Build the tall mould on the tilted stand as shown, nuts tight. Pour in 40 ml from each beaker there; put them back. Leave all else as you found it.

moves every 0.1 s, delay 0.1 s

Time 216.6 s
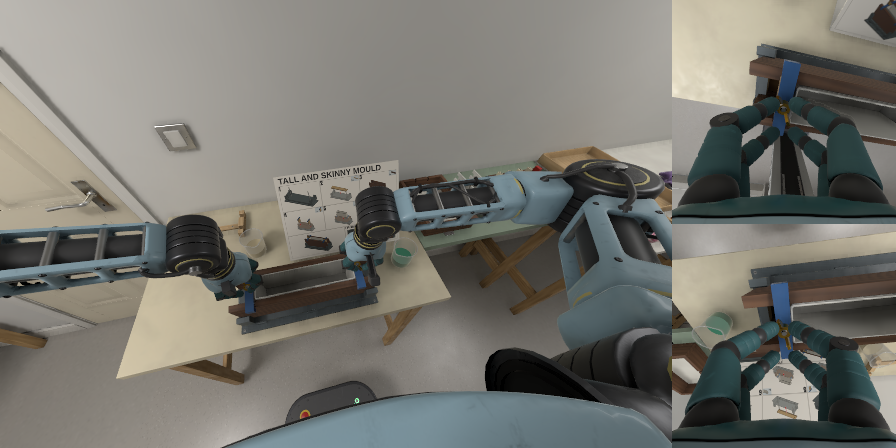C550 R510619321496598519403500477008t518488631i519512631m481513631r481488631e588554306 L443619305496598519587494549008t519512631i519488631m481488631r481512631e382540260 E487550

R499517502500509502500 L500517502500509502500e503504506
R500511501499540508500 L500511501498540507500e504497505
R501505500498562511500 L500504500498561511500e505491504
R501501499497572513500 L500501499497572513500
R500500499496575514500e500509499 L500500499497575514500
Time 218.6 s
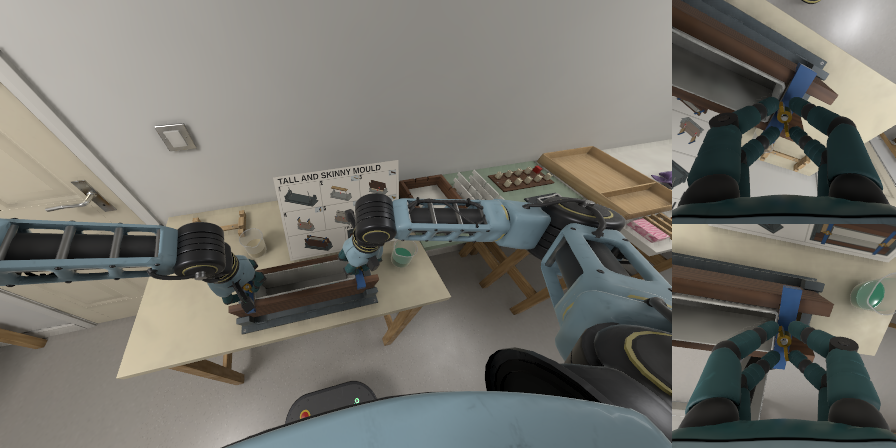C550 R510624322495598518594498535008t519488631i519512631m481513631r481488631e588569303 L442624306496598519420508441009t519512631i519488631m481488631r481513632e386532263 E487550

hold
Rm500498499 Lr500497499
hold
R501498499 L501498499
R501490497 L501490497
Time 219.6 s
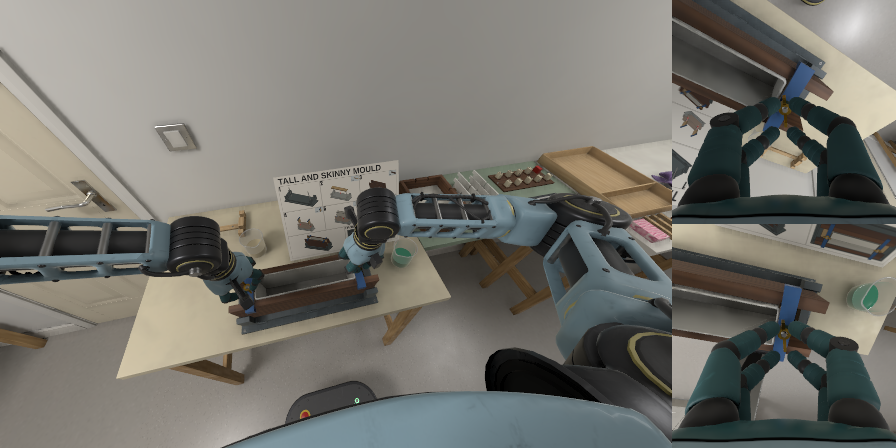C550 R510620321495598518583494555007t519488630i519512631m481511630r481488631e589565304 L443619305496598519435511425007t519512631i519489631m481488631r481510630e385531262 E487550

R500499500503426486500 L500499499503425486500
R500500499503424486500 L500500499504424486500
R500500499503424486500 L500500498504424486500
R501499499504424486500e498487503 L500500498504424485500
R501499499504424486500 L500499498504424485500
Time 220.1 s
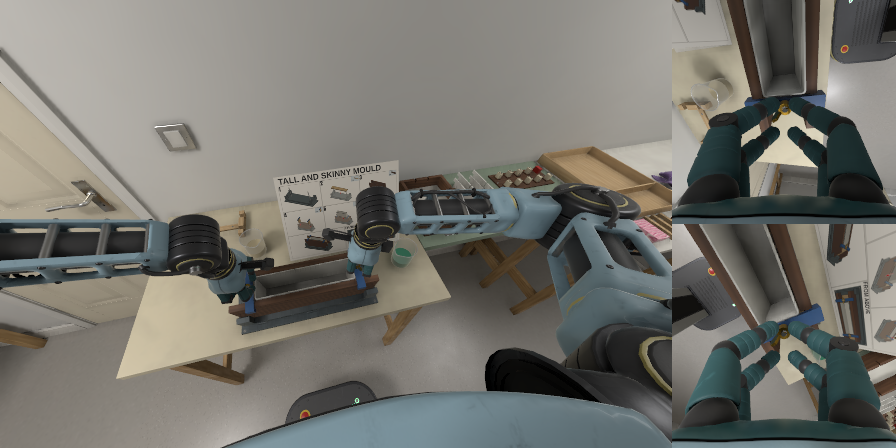C550 R510619321496598518508482598009t519487631i519512631m481512631r481488631e589563304 L443619305496598518521519404008t519512631i519488631m481488631r481512631e384534261 E487550

R500499499504424485500 L500499499503424485500e498508499
R500499499503424485500 L500500499503424486500
R500500499503424485500 L500500499503424486500
R500500499503424485500 L500500499503424486500e499506500
R500499499503424485500 L501499499504424486500
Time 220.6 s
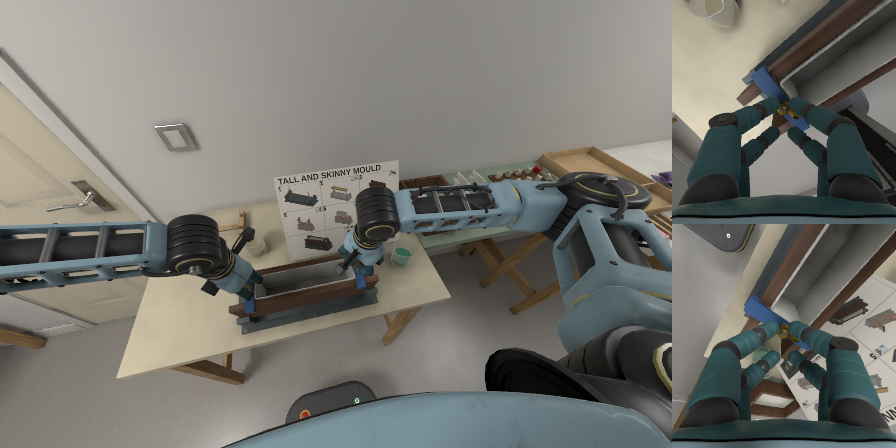C550 R510619321496598519418486556009t519487631i519512631m481512631r481488631e589558305 L443619305496598518595510469008t519512631i519488631m481488631r481512631e383537260 E487550

R500499498503423485500e497489503 L501499499504424486500
R500501499503427486500 L500501499504427486500
R500509500502446490500 L499510501503446490500
R500517502502472495500 L499518502501472495500
R499517502500509502500 L500517502499509502500
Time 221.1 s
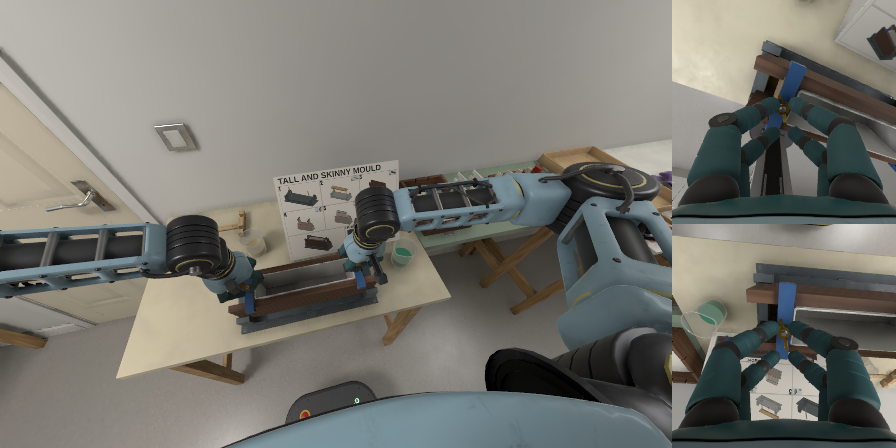C550 R510620321496598519407503463009t519487631i519512631m481512631r481488631e588555306 L443619306496598519579492561008t519512631i519488631m481488631r481512631e382540260 E487550

R500511501498540508500 L500511501498540507500e504498505
R500505500497562512500 L500504500498561511500e505491504
R501501499497572514500 L500501499498571513500
R501500499497575514500e500510498 L501500498497575514500i500501500
R500500499497576514500t500501499 L500500499497576514500
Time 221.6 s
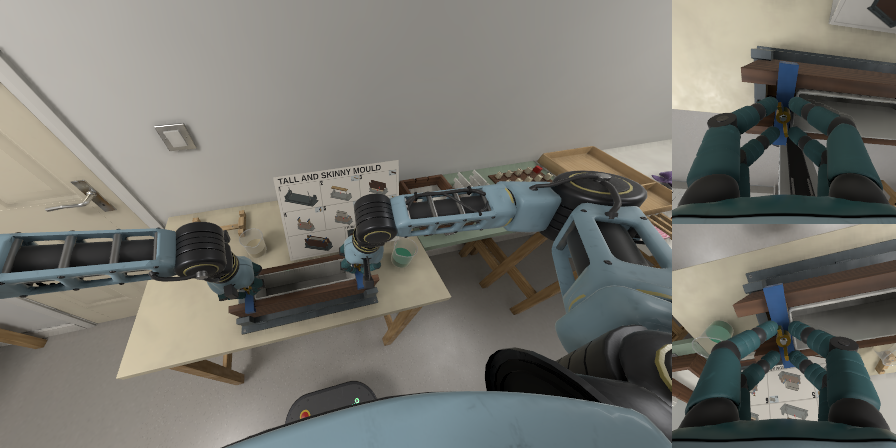C550 R510624321496598518402493516009t519487632i519512631m481513631r481488631e588560305 L442624306496598519599502513010t519512631i519486631m481488631r481513631e383539262 E487550

R500500499497576514500m500499500 L500500499497576515500i500502500
R500500499497577515500e500509498 L500500499497576515500
R500499499497577515500m500498500 L501499499497577515500
R500499499497577515500t500502499 L500499499496577514500i500503500e506488503
R500499499497577515500 L500499499496577514500
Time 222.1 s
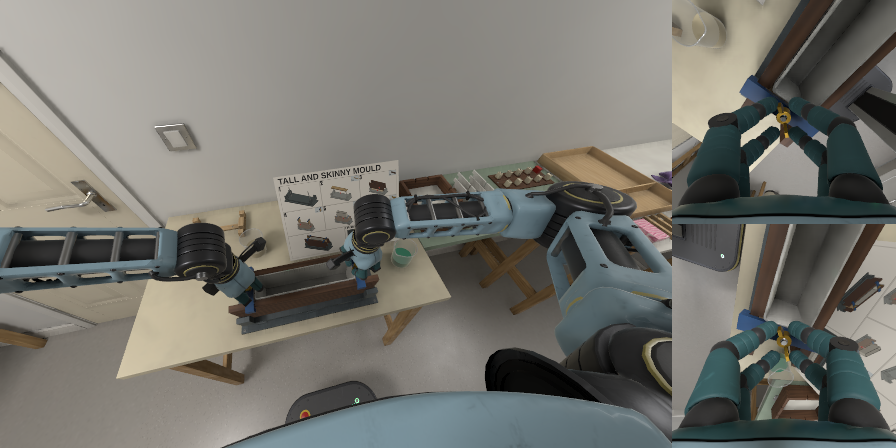C550 R510624321496598518455482588009t519487631i519512631m481514631r481488631e588563305 L442624306496598519569517429010t519512631i519486631m481488631r481513631e385537263 E487550

R500500499497576515500m500498500 L500499499496576514500e503496502
R501500499497576515500 L500500499497576515500i500503499
R501500499497576515500 L500500499497576515500
R500499499497577515500t499502500m500498499e500511496 L500500499497577515500r500498500
R500499499497573514500m500498499 L500499499497573514500
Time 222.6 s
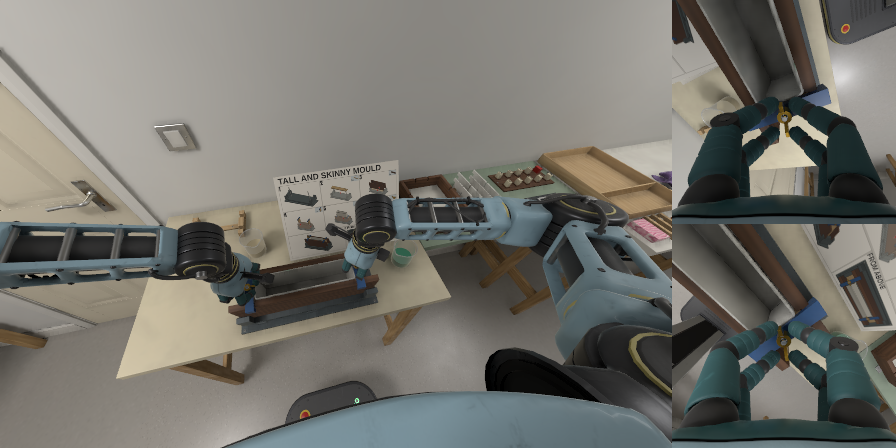C550 R510624321495598518554487583009t519487631i519512631m481513632r481488631e589567303 L442624306496598518472517405009t519512631i519487632m481488631r481514631e386534263 E487550

R500499499497554510500 L500499499497554510500i500502499
R500500499498532506500t500502500 L500499499498532506500r500497499
L500500499
Rm500498499
Li500501499
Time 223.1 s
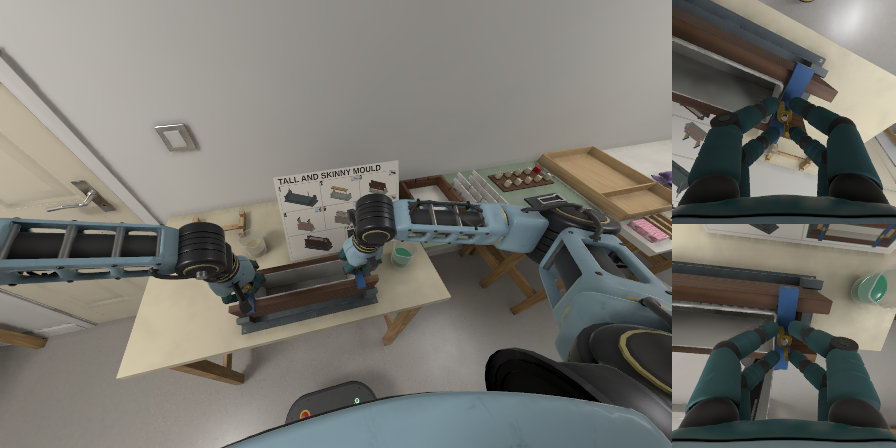C550 R510624322495598518595499531008t518488631i519512631m481513631r481488631e588571302 L442624306496598518418507444008t519512631i519488631m481488631r481513632e387532264 E487550

Rt501501499
R501498498 L501498499
R501490497 L501490497
R501482496501496499500 L501482496501496499500r500497499
R501482496502477495500 L501482496502477496500
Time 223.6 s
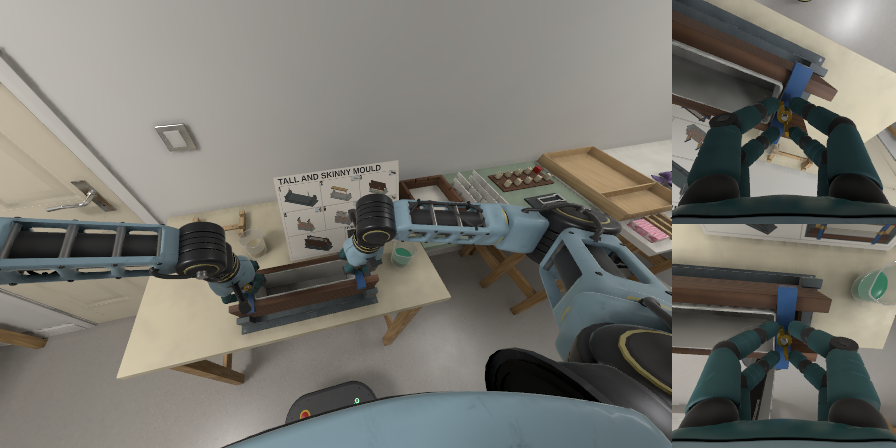C550 R510624321495598518595499530008t519488631i519512631m481512631r481488631e589570302 L443624306496598518417506444008t519512631i519488631m481488631r481513631e387532264 E487550

R501488496502455491500m500499500 L501488497502455492500i500499500
R501495497503438488500t500499500m500501500e500488504 L501495497502438488500r500501500
R500498499503429486500e500486505 L500498498503429486500i500499501
R500499500503426486500 L500500499503426486500
R500499500503424486500 L500500499504424486500
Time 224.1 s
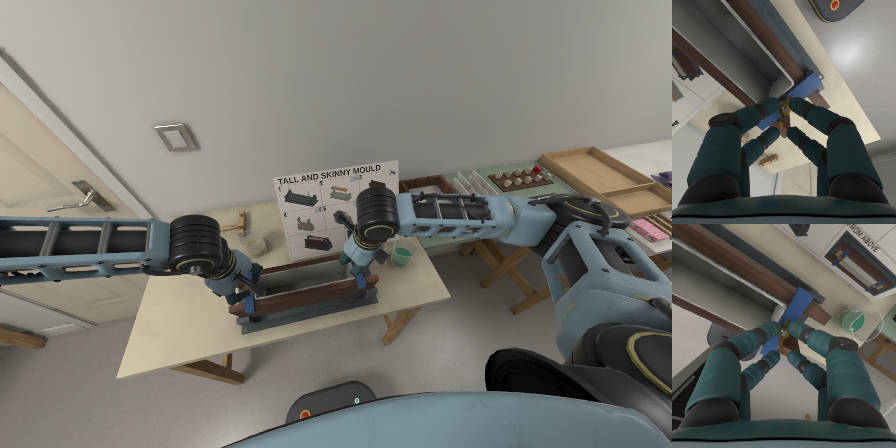C550 R510619321496598519557487581008t519488630i519512631m481512631r481488631e589565303 L443619305496598518469516406009t519512631i519488631m481488631r481512631e385533261 E487550

R500499499503424486500 L500500499504424486500e497507499
R500500498503424486500 L500499498504424485500
R500500498503424486500e499488503 L500499499504424485500
R500500499504424485500 L500499499503424485500
R500499499504424485500 L500500499503423485500
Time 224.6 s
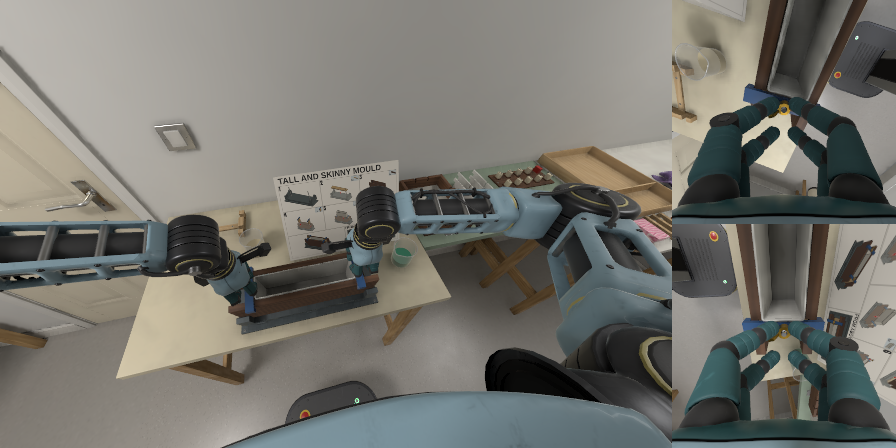C550 R510619320496598518459482589008t519488631i519512631m481512631r481488631e589561304 L443619305496598519566516426009t519512631i519488631m481488631r481512631e383536260 E487550

R500499499504424485500 L500500499503423486500e497506499
R501499499503424485500 L500500498503424486500
R501500499503424485500 L501499499504424486500
R500499499503424486500e499490502 L501499499504424486500
R500501499503427486500 L500501499503427487500
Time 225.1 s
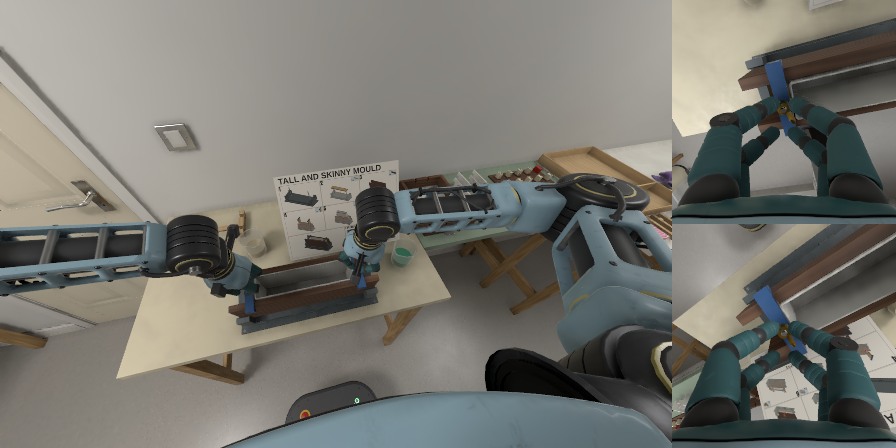C550 R510619321496598519401494510008t519488631i519512631m481512631r481488631e589558305 L443619305496598519598500519009t519512631i519488631m481488631r481512631e382539260 E487550

R500509501502446490500 L499510501502446490500
R499517502501472494500 L499518502501472495500
R499517502500509501500 L500517502500509502500e503504506
R500511501499540508500 L500511501499540507500e503497504
R500505500498561512500 L500504500498561511500e505491504
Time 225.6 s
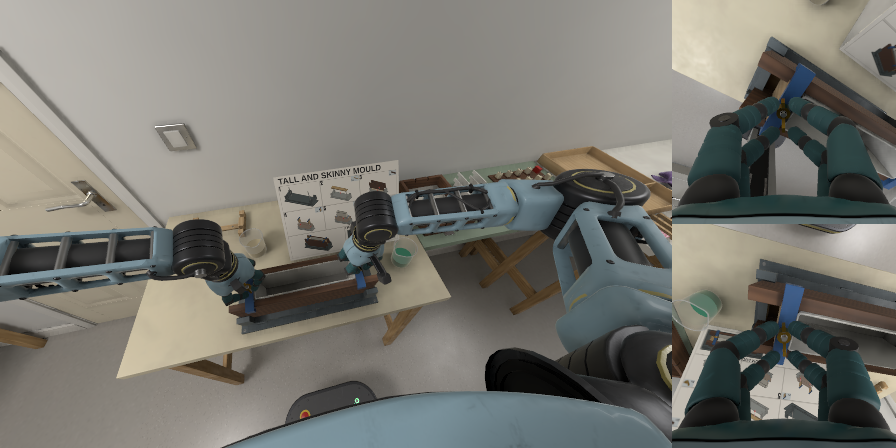C550 R510624321496598519407503464008t519488631i519512631m481512631r481488631e588559305 L443624306496598518579492561009t519512631i519488631m481488631r481512631e383542261 E487550

R501501499497571514500e501509498 L501501499497571513500e504489504
R501500499496575514500t499500500 L501500499497575514500
R500500499496576515500 L500500499497576514500i500502499
R500500499497577515500m500499500 L500500499497576514500
R500500499497577515500t500501500e501510497 L500499499497576515500e505489503
